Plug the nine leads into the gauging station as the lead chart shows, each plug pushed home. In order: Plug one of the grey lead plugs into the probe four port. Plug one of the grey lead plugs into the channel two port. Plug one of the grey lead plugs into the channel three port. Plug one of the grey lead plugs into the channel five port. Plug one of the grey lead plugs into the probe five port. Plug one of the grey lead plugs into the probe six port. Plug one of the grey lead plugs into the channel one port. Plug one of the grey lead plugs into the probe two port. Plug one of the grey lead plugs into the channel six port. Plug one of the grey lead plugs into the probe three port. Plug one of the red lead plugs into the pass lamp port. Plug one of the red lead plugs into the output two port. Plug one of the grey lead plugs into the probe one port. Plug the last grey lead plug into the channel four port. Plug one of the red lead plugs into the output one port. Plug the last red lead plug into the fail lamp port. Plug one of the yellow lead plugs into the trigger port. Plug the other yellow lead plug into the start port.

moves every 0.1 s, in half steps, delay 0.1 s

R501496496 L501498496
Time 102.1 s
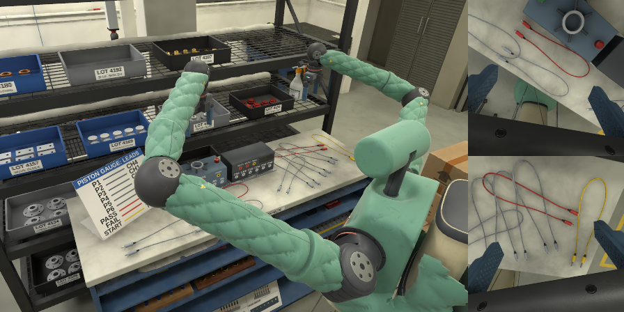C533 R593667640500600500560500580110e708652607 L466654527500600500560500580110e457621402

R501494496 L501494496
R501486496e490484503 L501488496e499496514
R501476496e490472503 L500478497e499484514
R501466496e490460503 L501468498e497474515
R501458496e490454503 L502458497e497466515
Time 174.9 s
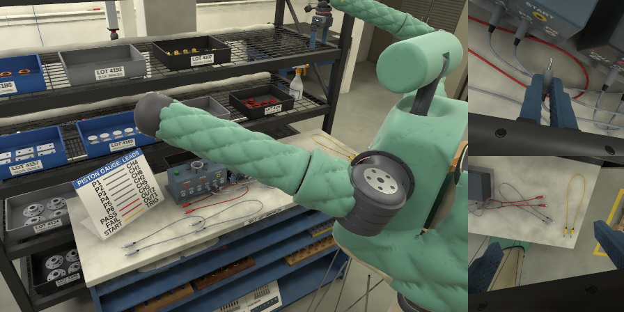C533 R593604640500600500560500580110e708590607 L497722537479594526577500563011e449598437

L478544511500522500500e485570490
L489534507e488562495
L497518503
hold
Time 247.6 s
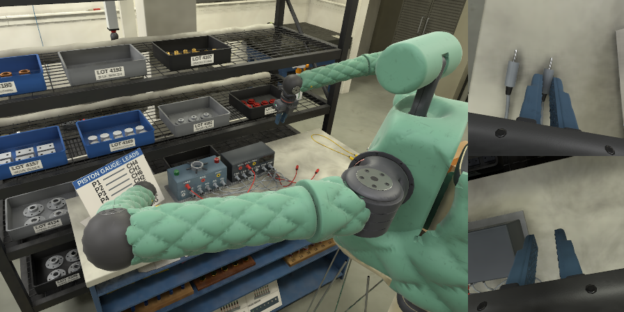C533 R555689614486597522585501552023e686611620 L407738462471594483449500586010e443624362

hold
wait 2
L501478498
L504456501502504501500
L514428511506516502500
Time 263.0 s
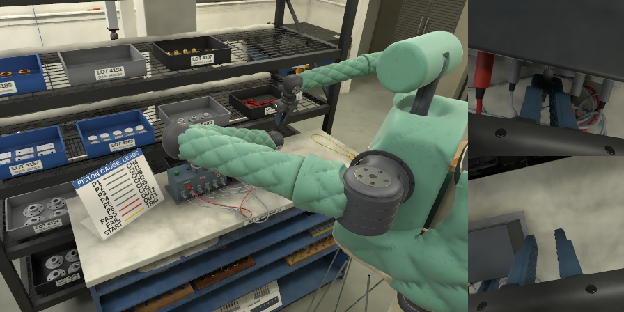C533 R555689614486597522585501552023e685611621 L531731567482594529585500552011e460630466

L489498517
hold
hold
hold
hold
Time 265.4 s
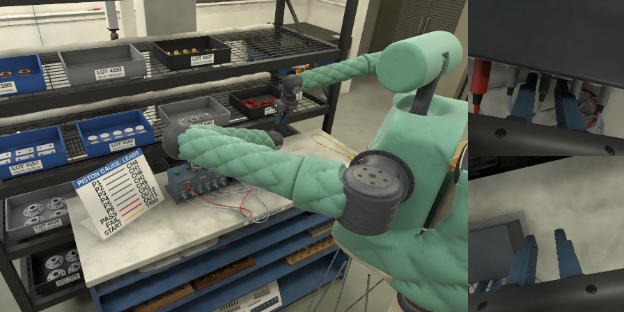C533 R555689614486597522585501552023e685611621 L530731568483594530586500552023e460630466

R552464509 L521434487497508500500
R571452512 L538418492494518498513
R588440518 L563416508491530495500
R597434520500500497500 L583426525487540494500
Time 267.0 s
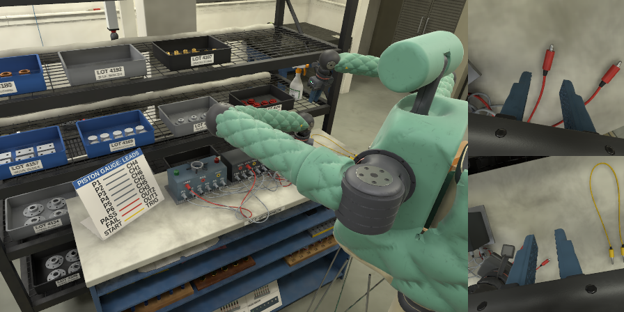C533 R593665623487597522585500552023e725626602 L577727585502600506596500473036e490630499

hold
hold
L500508503514500496488
R500496497 L501520506526500493500
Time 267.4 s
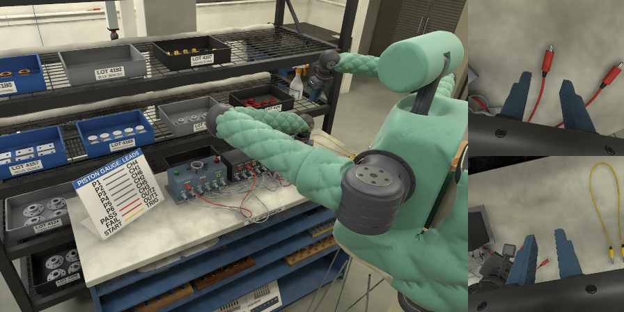C533 R593664623487597522585500552023e725626602 L578728585502600506596500473036e490630499

L501532508533500491500
L502534510533502491500
L504530508526502493500
L505520504517500496500
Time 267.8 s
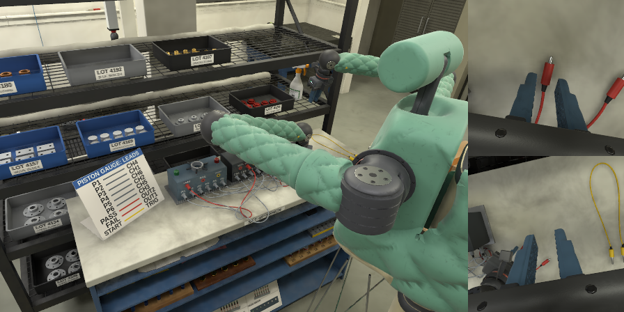C533 R593664623487597522585500552023e725626602 L578734587507596526596500473024e485636495

L503512503
L502506501504500498500
hold
hold
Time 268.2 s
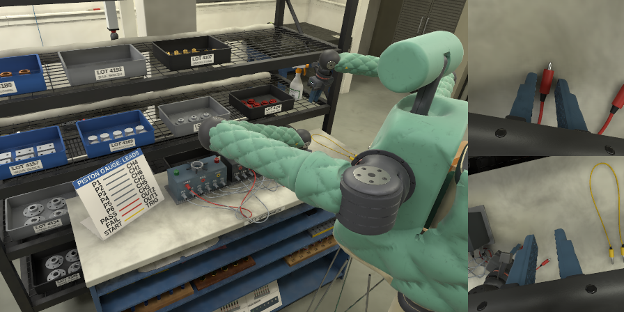C533 R593664623487597522585500552023e725626602 L578738588509594533596500473024e484640493

hold
L500496497500500500476
hold
hold
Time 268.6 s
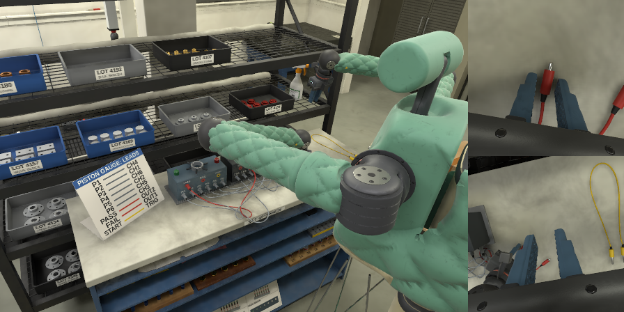C533 R593664623487597522585500552023e725626602 L578738588510594534596500473020e484640493

hold
hold
hold
L500478497
L497454495500498500500
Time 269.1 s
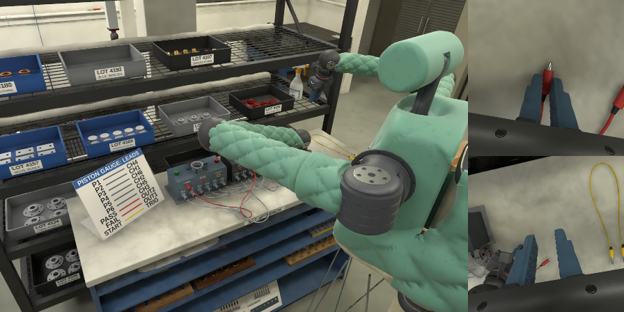C533 R593664623487597522585500552023e725626602 L578738588510594534596500473011e484640493

L481424485500492500500
L460406470500482500500
L432400457500472500500
L414410444500466500500
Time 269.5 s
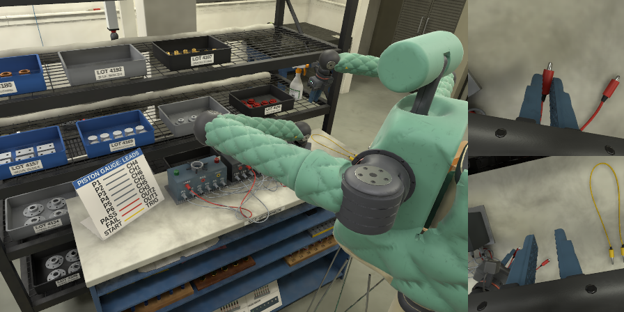C533 R593665623487597522585500552023e725626602 L574725586507594534598500479011e479631489

L400430436500460500500
L394452431499458502500e442464426
L388470428499456502500e446472424
Re496500502 L385484426499454502500
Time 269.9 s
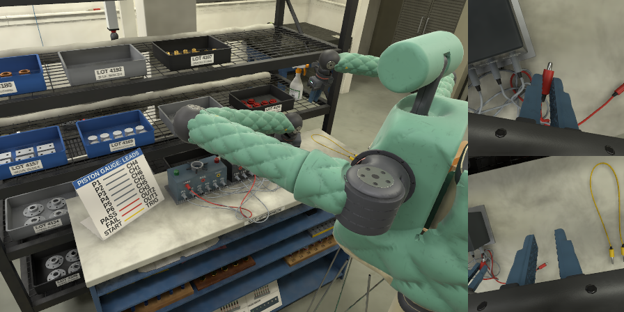C533 R593664623487597522585500552023e725626602 L555710574498594535600500505011e466621474

L383494425500456500500
L382502423500458500500
L387504430500462500500
L397516439499470502500
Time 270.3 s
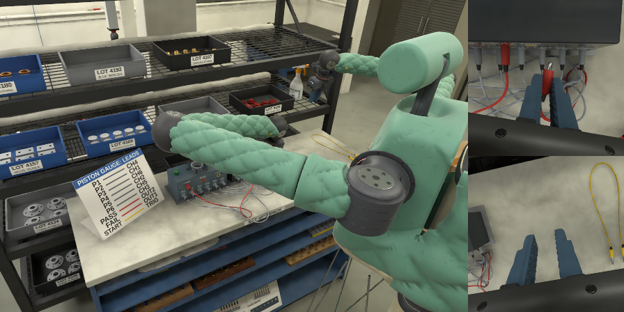C533 R593664623487597522585500552023e725627602 L531709559488594533593500535011e454618455

L425534462497480500500
L449548487499486502500
L472548503
L486534507
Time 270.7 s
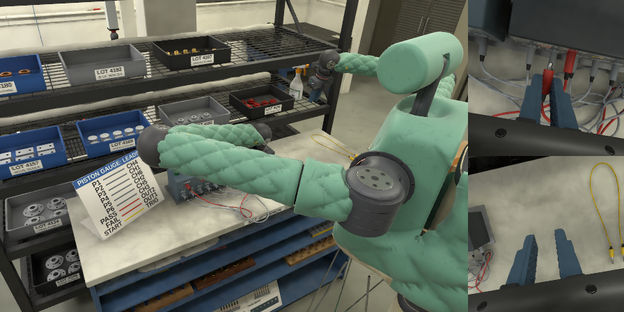C533 R593664623487597522585500552023e725627602 L514715551482594530586500551011e448622443

L496516502
hold
hold
hold
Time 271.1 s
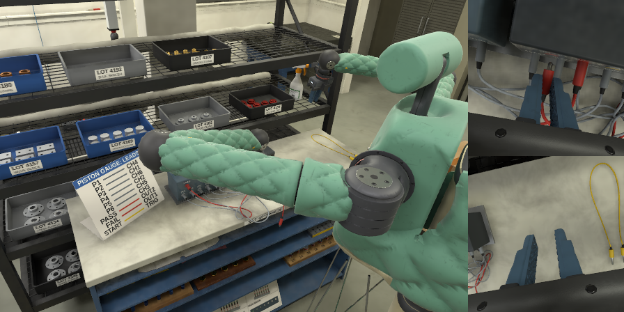C533 R593665623487597522585500552023e725627602 L512720553481594530586501551011e448625443

hold
hold
hold
hold
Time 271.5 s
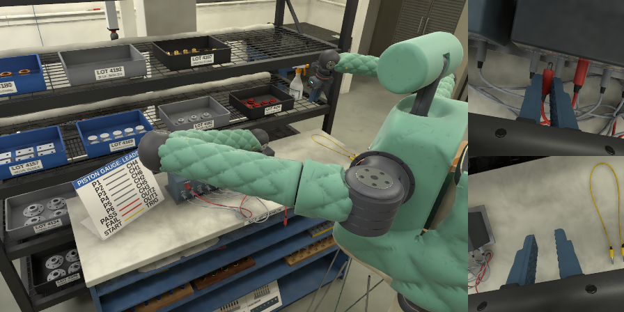C533 R593664623487597522585500552023e725627602 L512720552481594530586501551011e449625443

hold
hold
hold
hold
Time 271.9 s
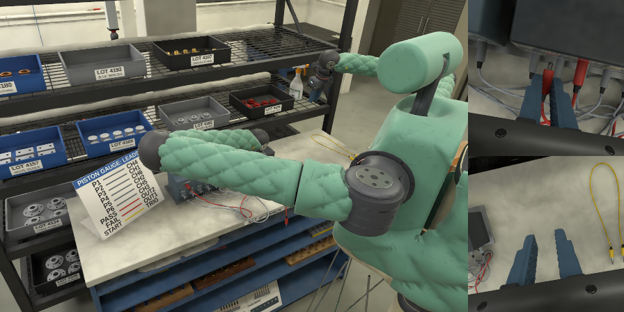C533 R593664623487597522585500552023e725627602 L513720553481594530586501551011e448625443

hold
hold
hold
hold
